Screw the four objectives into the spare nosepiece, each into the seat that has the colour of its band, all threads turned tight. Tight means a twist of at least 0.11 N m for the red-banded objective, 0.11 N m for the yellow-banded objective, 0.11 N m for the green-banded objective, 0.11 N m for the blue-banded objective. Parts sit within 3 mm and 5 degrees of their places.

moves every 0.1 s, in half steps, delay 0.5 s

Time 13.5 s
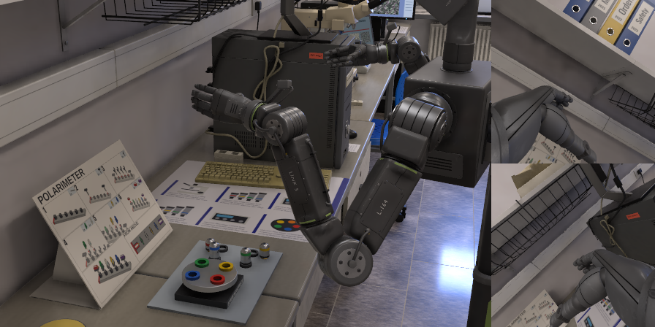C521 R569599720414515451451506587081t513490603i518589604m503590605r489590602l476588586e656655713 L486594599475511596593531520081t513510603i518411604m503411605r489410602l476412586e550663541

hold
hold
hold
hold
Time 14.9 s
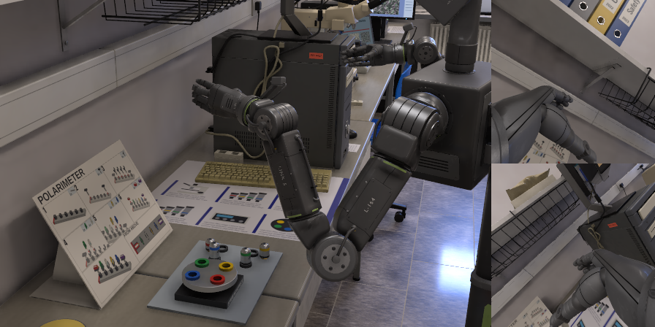C521 R579599722411515458458506591081t513490603i518589604m503590605r489590602l476588586e667655706 L486594608483511598594531513081t513510603i518411604m503411605r489410602l476412586e544663545

L502500499t500499500i500504501m500502500r500500496l500499496
L497518502492498499500t500493501i500510501m500507500
L492542509479494496500t500489501i500514501m500512500
L485576514462490493500t500485501i500512500m500512500
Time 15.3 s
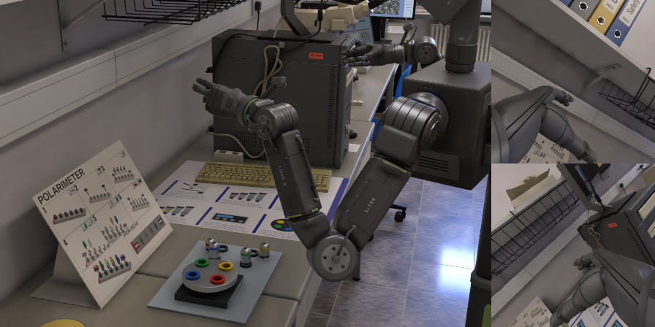C521 R579599722411515458458506591081t513490603i518589604m503590605r489590602l476588586e667655706 L486594608483511598594531513081t513510603i520411604m505411605r491466563l482469563e544663545

L481606515447486493500t500487500i500511500m500512500
L481628512438484492500t500494500i500504500m500510500
L484638505432484494500t500494500i500504500m500505500
L491642494432486496500i500501500m500501500
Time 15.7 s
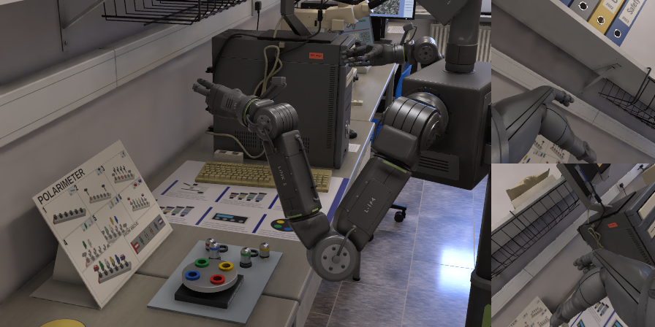C521 R579599722411515458458506591081t513490603i518589604m503590605r489590602l476588586e667655706 L486595608482512598594531513081t513509604i520416605m505413605r491466557l482468551e544663545

L496644485430490498500t500490500i500504500m500502500r500500498l501500499
L502642473432492499500t499500500i501500500m500501500r500500499l501500500
L509640466432494499500t500501500i501500500m500502500
L516636455431498502500t500503500i500499500e537484447
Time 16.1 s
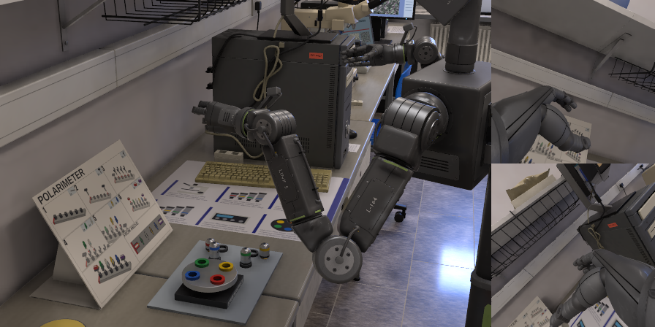C521 R579599722411515458458506591081t513490603i518589604m503590605r489590602l476588586e667655706 L483611610477538590594531512052t513493604i520430606m505428605r491466556l482467550e547663540

L523632447432502504500e539480445
L528620444435504504500e541478444
L529608443441506505500e539478453
L527588447449508506500e534478459
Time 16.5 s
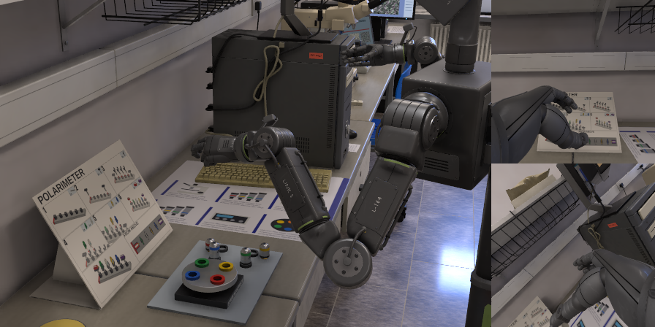C521 R579599722411515458458506591081t513490603i518589604m503590605r489590602l476588586e667655706 L481637608472570566594533505043t513487605i520432606m505431605r491466555l482467550e552662534

L525570453458508504500e529480465
L519548465470506503500
L511528479481504502500
L507514490
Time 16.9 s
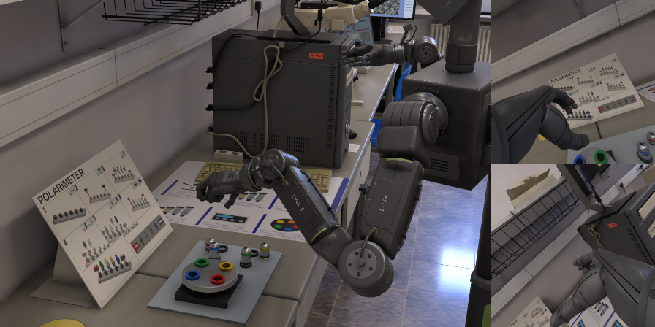C521 R579599722411515458458506591081t513490603i518589604m503590605r489590602l476588586e667655707 L484660599470589534594534492046t513490605i520431606m505431605r491466555l482467550e559660525

hold
hold
L502498499
hold
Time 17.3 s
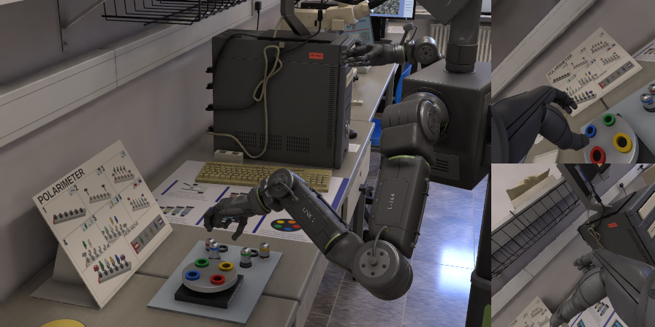C521 R579599722411515458458506591081t513490603i518589604m503590605r489590602l476588586e667655706 L488674590468594511592533479046t513490605i520431606m505431605r491466555l482467550e564656518

hold
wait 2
L503498498
hold
hold
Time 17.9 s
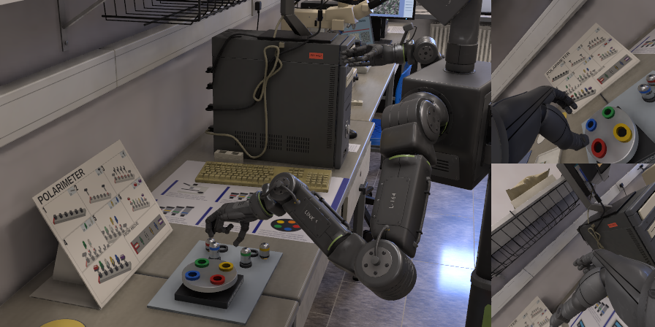C521 R579599722411515458458506591081t513490603i518589604m503590605r489590602l476588586e667655706 L489676589468594508592533477046t513490605i520431606m505431605r491466555l482467550e565656518

hold
L496504531499498496500
L488512564498496491500
L481524600497494482500
L477534618493496475500e407538616
L479532621495498471500e363476581
L482530602495498471500e332404540
L481530575494496472500e338376528
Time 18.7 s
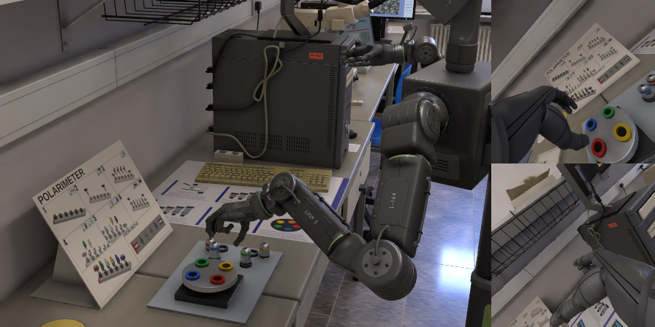C521 R579599722411515458458506591081t513490603i518589604m503590605r489590602l476588586e667655706 L489676589469595508592532478046t513490605i520431606m505431605r491466555l482467550e565656518

L477538565493492468500e369392552
L474544582493492460500e400432593
L473548603494492459500e423458624
L474550615495494464500e443470636
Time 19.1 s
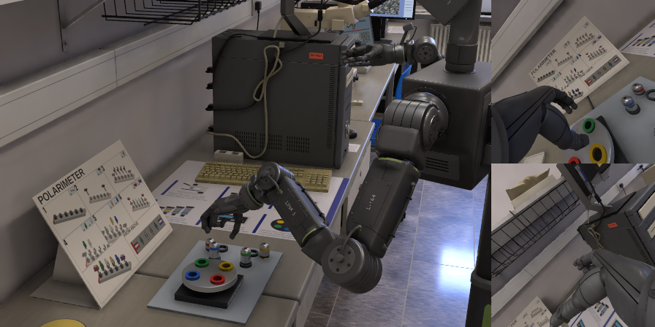C521 R579599722411516458458506591081t513490603i518589604m503590605r489590602l476588586e667655707 L486681608481598505596520479046t513490605i520431606m505431605r491466555l482467550e549662535

L479548604497494472500e460472626
L482544586498494481500e473472606
L489534558e484480575
L494522535
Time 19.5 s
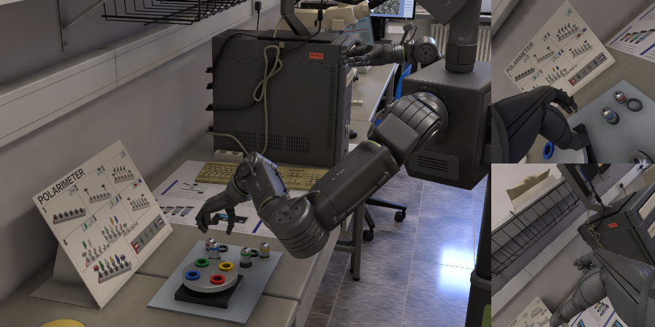C521 R579599721411516458458506591081t513490603i518589604m503590605r489590602l476588586e667655706 L482687622498600500598502482046t513490605i520431606m505431605r491466555l482467550e525645544

L498512514
L501506504
hold
hold
